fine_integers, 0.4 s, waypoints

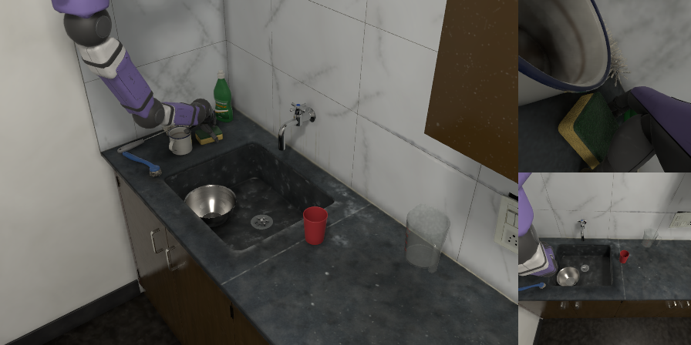R 492 305 858, 42 -6 -91, 16 99 1, 83, tips 15 -2 122, 24 96 121, 6 96 123, -9 31 78, -19 32 71. Base. Camera -428 -1358 2039, 46 67 -59, 81 -58 -3
49168,30541,85821,2204,26947,-412,8300,1514,-191,12205,2375,9572,12138,600,9646,12289,-886,3140,7844,-1855,3200,7052,0,0,0

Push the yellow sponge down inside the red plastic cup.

49153,30531,85818,2203,26951,-416,4800,1515,1373,12212,2389,7249,12324,597,7690,12299,-913,3120,7763,-1762,3200,7060,0,0,0
